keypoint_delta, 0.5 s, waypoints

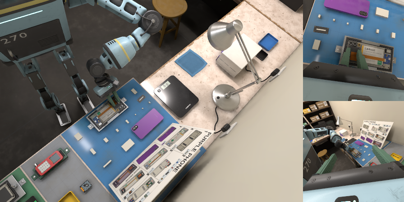R -477 632 221, 94 27 21, 21 2 -98, 110. L -60 986 406, 41 82 -41, -71 0 -70, 21. Base. Camera 1027, 11 91 39, 99 -12 0

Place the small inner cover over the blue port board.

R499499501501500500501500500 L577491531500504508498504511 B500500500
